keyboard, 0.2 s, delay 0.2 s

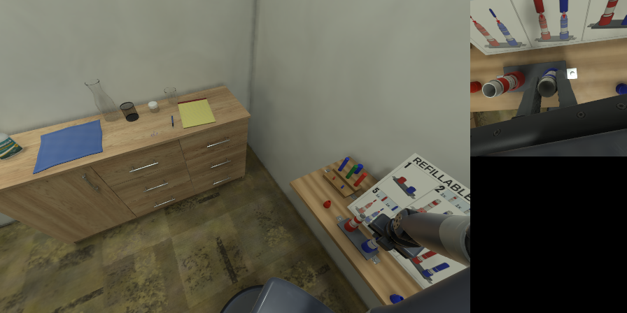R 467 633 204, 28 94 20, 57 0 -82, 24. Base. Camera 732, 0 75 66, 100 0 0

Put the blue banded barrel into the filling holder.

> f4 x23
